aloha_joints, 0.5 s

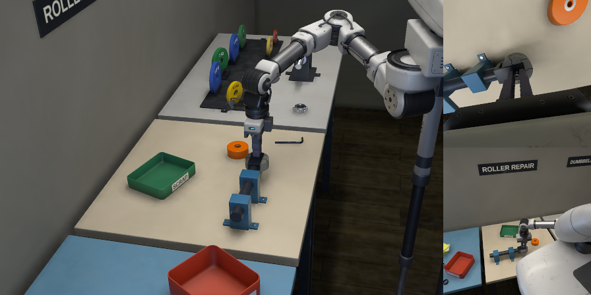R joints 72 103 -93 123 -81 81 66, 637 -73 103, 1 0 -100, -28 -96 0, 11. Torso joints 672. Base. Camera 674 1361 984, 4 -86 -52, -100 -2 -5
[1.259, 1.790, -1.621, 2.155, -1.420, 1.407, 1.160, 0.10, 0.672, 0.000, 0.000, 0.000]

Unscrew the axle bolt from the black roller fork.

[1.265, 1.724, -1.582, 2.153, -1.451, 1.472, 0.079, 0.00, 0.672, 0.000, 0.000, 0.000]
